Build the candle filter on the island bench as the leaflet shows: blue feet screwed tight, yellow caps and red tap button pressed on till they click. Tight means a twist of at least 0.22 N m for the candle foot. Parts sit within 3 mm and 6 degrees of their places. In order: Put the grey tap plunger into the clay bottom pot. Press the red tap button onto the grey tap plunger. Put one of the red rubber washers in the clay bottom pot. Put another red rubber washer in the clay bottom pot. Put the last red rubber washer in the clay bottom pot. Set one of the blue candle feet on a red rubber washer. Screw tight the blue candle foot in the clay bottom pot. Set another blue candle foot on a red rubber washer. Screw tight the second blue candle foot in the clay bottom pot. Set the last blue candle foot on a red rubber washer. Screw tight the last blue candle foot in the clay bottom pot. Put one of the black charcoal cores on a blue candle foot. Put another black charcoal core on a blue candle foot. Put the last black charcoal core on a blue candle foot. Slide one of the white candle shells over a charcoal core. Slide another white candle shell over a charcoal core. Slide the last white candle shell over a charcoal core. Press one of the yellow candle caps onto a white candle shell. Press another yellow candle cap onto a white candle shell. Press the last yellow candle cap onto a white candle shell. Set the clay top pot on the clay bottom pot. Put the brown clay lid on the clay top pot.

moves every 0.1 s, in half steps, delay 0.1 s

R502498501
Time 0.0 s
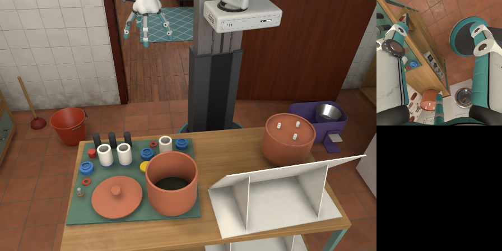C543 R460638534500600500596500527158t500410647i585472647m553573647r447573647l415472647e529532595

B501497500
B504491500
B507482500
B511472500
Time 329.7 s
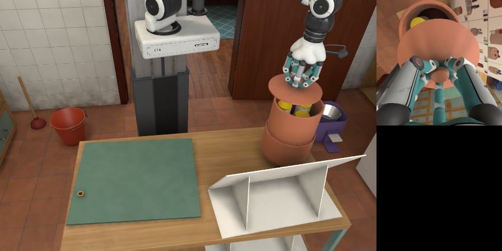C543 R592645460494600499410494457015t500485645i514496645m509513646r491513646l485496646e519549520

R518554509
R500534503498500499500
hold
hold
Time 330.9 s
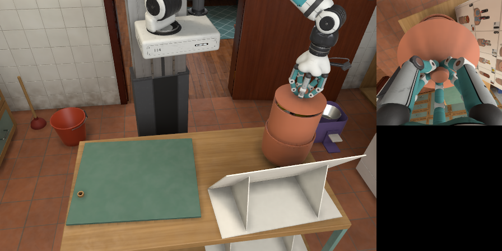C543 R594656461494600498410494457015t500485645i514496645m509513646r491513646l485496646e522553519

R497510500
R496508502
R497504500499500502500
hold
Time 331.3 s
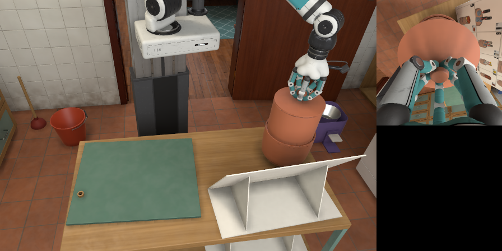C543 R594658461494600498410493457015t500485645i514496645m509513646r490513646l485496646e523554518

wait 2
R496502502t500515492i477507485m484478482r516478482l524508484
Rt500501500i499500500m500499500r500499500l501500500
Rt500499500i501500500m500501500r500501500l499500500
hold
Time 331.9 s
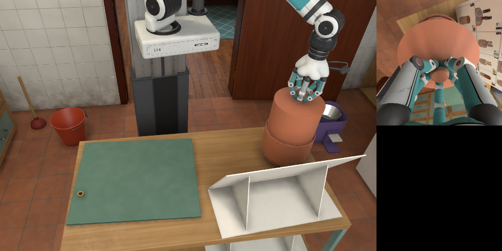C543 R595658461494600498410493457020t500483645i516496646m510516647r489516647l483496646e523554518

Rt500499499i500500499m500500499r500500499
Rl499500500
Rt500495500i504498500m503503499r498503499l495498500
Rt500489501i510496500m506507499r494507499l490496500
Rt500483501i515494500m508510499r492510499l485494500
Rt500479501i518493500m508510500r492510500l482493500
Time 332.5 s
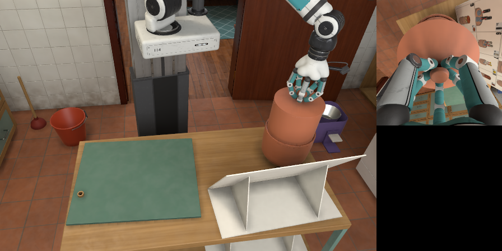C543 R594658461494600498410493457030t500478645i521493645m514519646r486519646l478493645e523554518

Rt500479501i512496501m506508501r494508501l488496501
Rt500484501i505498501m504505501l495498501
Rl500500501
R496496502
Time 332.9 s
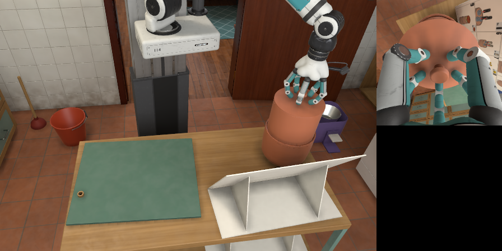C543 R594659461494600498410493457062t500454646i535489646m521529646r479528647l464488646e523554518

R496494502t500500501
R499492502t500507501
R495474503t500511500
R491444508t500514496i480507493m488484492r512484492l520506492
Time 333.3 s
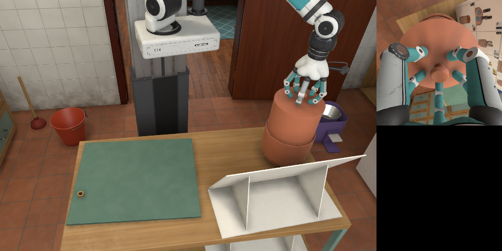C543 R594658461493600498410493457060t500457647i534488646m521529647r479529647l465489647e523553519

R474428520501500498500t500501500i500501500m501500500r500501500l501500500
R452430541t500500501m502503501r498503501l497499501
R433448556501500496500i510497503
R422470566502500494500
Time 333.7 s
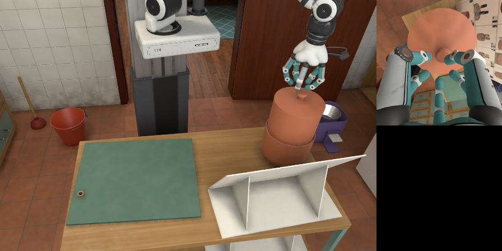C543 R588644467495600498410494457053t500463646i531490646m520527646r481527646l469490646e512542527

R422486566503500492500t500501500
R433492556
R453496540502500497500
R478498518
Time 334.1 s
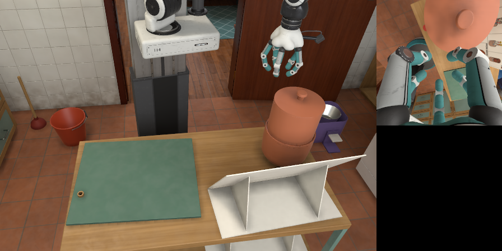C543 R572641480500600499410500457055t500464647i534489646m521529646r479529647l467489646e499534536

hold
hold
hold
R496498502
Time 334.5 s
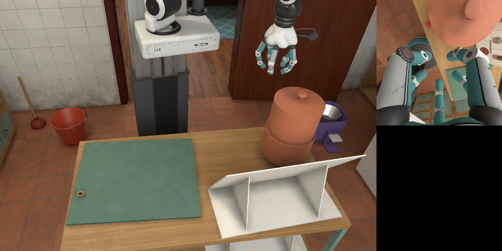C543 R572641481500600500410500457055t500464647i534489646m521529646r479529647l467489646e499534536

hold
R493496502
R493496502
hold
hold
